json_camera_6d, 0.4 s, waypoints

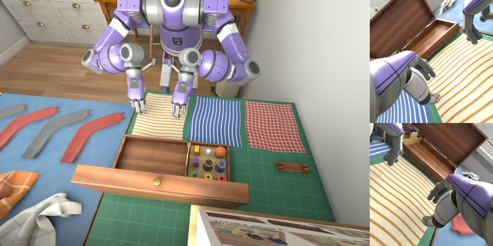R -185 -72 763, 1 61 80, 3 80 -61, 40, tips 15 19 124, 24 75 126, 6 74 125, -10 40 66. L -26 -55 747, 0 61 80, 28 -76 58, 40, tips 15 -19 124, 24 -74 125, 7 -75 125, -10 -40 66. Base. Camera 1379, 0 -59 -81
{"right": {"position": [-0.185, -0.072, 0.763], "rotation": [0.999, -0.031, 0.012, 0.032, 0.795, -0.606], "gripper": 0.040, "thumb": [0.015, 0.019, 0.124], "index": [0.024, 0.075, 0.126], "middle": [0.006, 0.074, 0.125], "ring": [-0.010, 0.040, 0.066]}, "left": {"position": [-0.026, -0.055, 0.747], "rotation": [-0.960, -0.224, 0.170, 0.281, -0.764, 0.581], "gripper": 0.040, "thumb": [0.015, -0.019, 0.124], "index": [0.024, -0.074, 0.125], "middle": [0.007, -0.075, 0.125], "ring": [-0.010, -0.040, 0.066]}, "base": [0.000, 0.000, 0.000]}

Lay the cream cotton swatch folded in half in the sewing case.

{"right": {"position": [-0.185, -0.057, 0.789], "rotation": [0.999, -0.027, 0.017, 0.032, 0.798, -0.602], "gripper": 0.040, "thumb": [0.015, 0.019, 0.124], "index": [0.023, 0.074, 0.125], "middle": [0.006, 0.074, 0.125], "ring": [-0.010, 0.040, 0.066]}, "left": {"position": [-0.029, -0.039, 0.776], "rotation": [-0.960, -0.223, 0.168, 0.279, -0.768, 0.577], "gripper": 0.041, "thumb": [0.015, -0.019, 0.124], "index": [0.024, -0.074, 0.125], "middle": [0.007, -0.075, 0.125], "ring": [-0.010, -0.041, 0.066]}, "base": [0.000, 0.000, 0.000]}
